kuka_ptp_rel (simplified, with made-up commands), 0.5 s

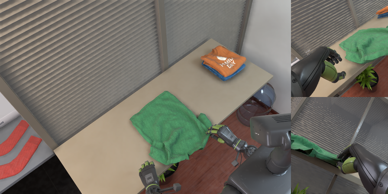R joints -17 36 -42 124 -87 -41 107, 375 -111 20, 80 23 -55, 57 0 82, 0, tips 16 47 121, 22 57 126, 3 55 124, -13 51 121, -27 52 109. L joints 47 91 -80 134 -4 -19 93, 390 249 77, 31 -32 -89, -88 25 -40, 36, tips 14 -22 124, 21 -73 125, 4 -73 125, -13 -73 122, -28 -75 109. Torso joints 479. Base. Camera -46 475 1290, 53 -31 -79, -62 -77 -12

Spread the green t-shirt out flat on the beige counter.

L: PTP_REL {A1 5.91, A2 -13.16, A3 4.25, A4 -0.09, A5 24.75, A6 -25.75, A7 -13.27}
L: GRIP(36.1)
